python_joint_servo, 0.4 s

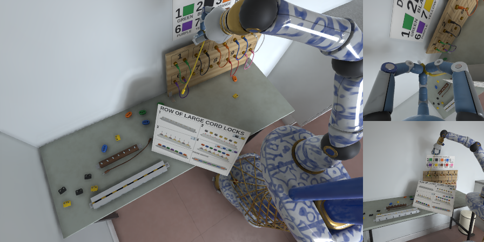R joints -13 34 74 62 -72 83 -111, 517 399 571, 68 13 -72, -73 1 -69, 7, tips 0 -10 131, 12 6 132, -10 5 132. Torso joints 587. Base. Camera 49 640 1016, 38 -16 -91, -30 -95 4
arm.servo_j([-0.235, 0.592, 1.283, 1.075, -1.261, 1.456, -1.942])
arm.gripper.move(0.007)
arm.move_thumb(0.000, -0.010, 0.131)
arm.move_index(0.012, 0.006, 0.132)
arm.move_middle(-0.010, 0.005, 0.132)
torso.move(0.587)
base.move(0.000, 0.000, 0.000)

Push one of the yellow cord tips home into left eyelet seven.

arm.servo_j([-0.238, 0.592, 1.282, 1.075, -1.262, 1.458, -1.941])
arm.gripper.move(0.000)
arm.move_index(0.001, 0.004, 0.124)
arm.move_middle(0.000, 0.004, 0.125)
base.move(0.017, -0.018, 0.000)
